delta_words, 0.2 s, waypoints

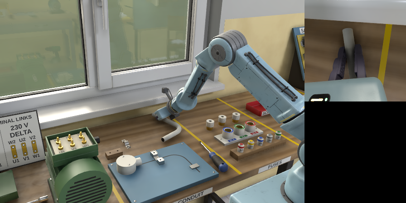R 50 626 1187, -51 70 51, 71 0 70, 18. Base. Camera 651, 0 42 91, 100 -1 0

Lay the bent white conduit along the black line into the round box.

R left 3 up 22 near 22 ccw 5 close 18
